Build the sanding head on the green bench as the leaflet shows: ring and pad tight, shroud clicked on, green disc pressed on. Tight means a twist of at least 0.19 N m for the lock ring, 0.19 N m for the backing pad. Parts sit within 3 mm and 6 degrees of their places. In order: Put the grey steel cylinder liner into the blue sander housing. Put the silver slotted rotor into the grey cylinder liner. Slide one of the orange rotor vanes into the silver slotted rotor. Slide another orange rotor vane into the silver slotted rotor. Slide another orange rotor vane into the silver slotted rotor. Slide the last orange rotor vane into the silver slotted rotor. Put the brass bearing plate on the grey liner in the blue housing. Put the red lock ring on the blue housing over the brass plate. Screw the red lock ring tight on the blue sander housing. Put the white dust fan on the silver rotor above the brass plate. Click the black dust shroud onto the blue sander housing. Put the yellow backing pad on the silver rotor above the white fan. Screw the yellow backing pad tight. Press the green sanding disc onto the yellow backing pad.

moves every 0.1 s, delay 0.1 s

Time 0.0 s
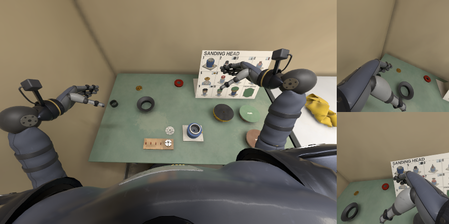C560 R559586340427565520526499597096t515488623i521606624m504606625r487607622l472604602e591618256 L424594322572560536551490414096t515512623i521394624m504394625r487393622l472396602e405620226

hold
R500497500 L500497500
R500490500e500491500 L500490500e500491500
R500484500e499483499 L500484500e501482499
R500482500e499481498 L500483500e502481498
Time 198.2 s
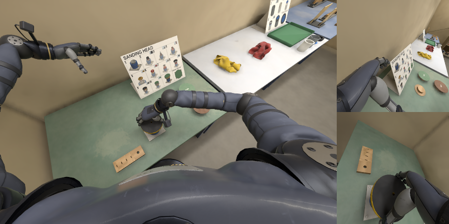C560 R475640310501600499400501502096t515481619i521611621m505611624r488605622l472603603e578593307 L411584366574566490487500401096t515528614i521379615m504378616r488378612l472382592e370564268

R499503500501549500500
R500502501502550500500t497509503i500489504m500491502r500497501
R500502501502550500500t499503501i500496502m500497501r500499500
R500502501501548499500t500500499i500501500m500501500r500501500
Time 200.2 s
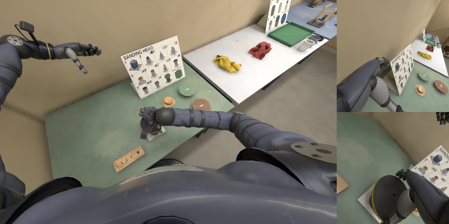C561 R474641310501600500420501560096t515472614i521621614m504622616r487622612l472617593e571608295 L411585366574566490487500401096t515528614i521379615m504378616r488378612l472382592e370564268

R500499499499450501500
R500499499499451501500
R501499500499453501500
R501499501499453500500
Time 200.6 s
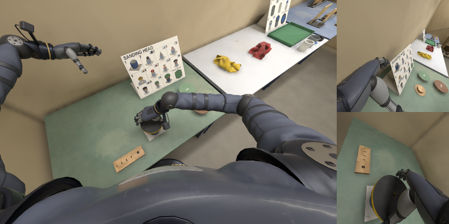C560 R475641310501600501401501490096t515472614i521621614m504622616r487622612l472617593e578593307 L411585366574566490487500401096t515528614i521379615m504378616r488378612l472382592e371564268

R501499500499452500500
R501499499499451501500
R500499499499451501500
R500499500499450500500
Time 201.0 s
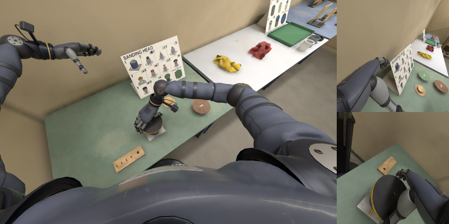C561 R475640310500600501432501426096t515472614i521621614m504622616r487622612l472617593e568586314 L411585366574566490487500401096t515528614i521379615m504378616r488378612l472382592e371564268

R501500500499450499500
R501500500500450499500
R501500500500450500500
R501499500500450499500e457486501
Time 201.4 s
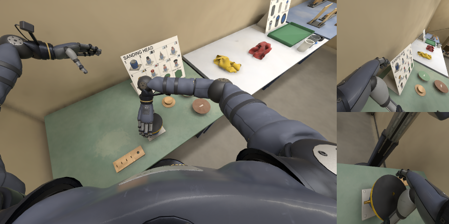C561 R475640310500600500501500400096t515472614i521621614m504622616r487622612l472617593e549583318 L411585366574566490487500401096t515528614i521379615m504378616r488378612l472382592e371564268

R501499501500450499500
R501500501500450499500
R501500501501450499500t500503502i500498502m500497502r500498502l500497503e470485497
R501500501501450500500t500505504i500495504m500495504r500495504l500495505
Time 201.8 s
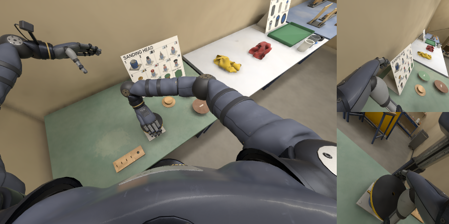C561 R476640310500600500570500428096t515472614i521621614m504622616r487622612l472617593e532577317 L411584366574566490487500401096t515528614i521379615m504378616r488378612l472382592e371564268

R500500501500451499500t500505503i500495504m500495504r500495504e483493496
R500500501500467499500i500493504m500495503r500494504l500495504
R500500500500487499500t499499499i500493504m500494503r500494504l500496503e498503498
Rt499497498i500494504m500495503r500494503l500496503
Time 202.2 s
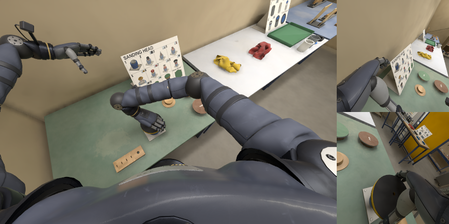C560 R476640311500600500598500478096t516477617i521614619m504615620r487616617l472610598e525573317 L411585366574566490487500401096t515528614i521379615m504378616r488378612l472382592e371564268

R501500499500501500500i501500500m500495503r500494503l500493505
R500500499501517500500i500500499m500496503r500494503
R499501499501537500500m500495503e510507500
R500500499500548501500t500502501i499496502m500499500r500496501l501500500
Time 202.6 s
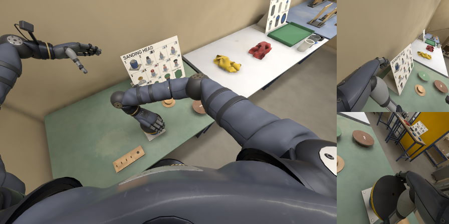C560 R476640310500600501592500461096t515474615i521613620m504610624r487608621l472603603e525575316 L411584366574566490487500401096t515528614i521379615m504378616r488378612l472382592e371564268

R500500500500550501500t500509504i500492504m500498499l500501499e524510503
R500500500500550500500t501516507i500488505m500495500e528507505
R500500500500550500500t501517506i499486504m500494500r500496501
R500501499500549500500t500516505i499484505m500492502r500494502l500501499e539510503
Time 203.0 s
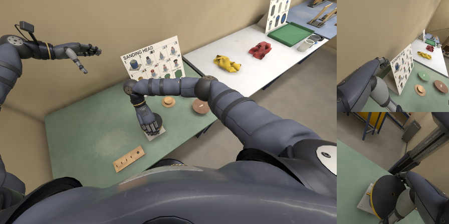C560 R475640310501600501540501409096t516479618i522613621m504609623r487607621l472601604e535579317 L411584366574566490487500401096t515528614i521379615m504378616r488378612l472382592e370564268

R500501498500549500500t498515504m500491502
R500502498500550501500t496514503m501491502
R500502499499550501500t495514503i498483505r501495501
R500502499499549501500e545509492
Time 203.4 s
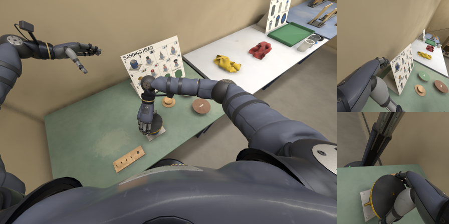C561 R475640310501600501466502406096t517480619i522612621m504609624r487606622l473599605e553584317 L411584366574566490487500401096t515528614i521379615m504378616r488378612l472382592e370564268

R499502499500549501500
R499502499500549501500t495513503
R499502499500548501500
R499502499500547501500e524522478
